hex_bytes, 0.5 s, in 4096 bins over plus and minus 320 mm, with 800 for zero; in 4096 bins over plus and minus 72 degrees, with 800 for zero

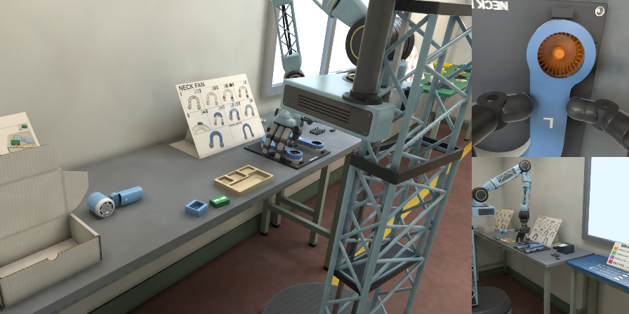R 242 579 1448, 0 100 -1, -66 0 -75, 31, tips 0 -29 158, 30 99 174, 0 26 160, -30 98 174. Base. Camera 626, 3 40 92, 100 -7 0

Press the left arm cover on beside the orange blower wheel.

7FF7FE83F800800800E2B8008008008007FB8078008008008007F480A800800800
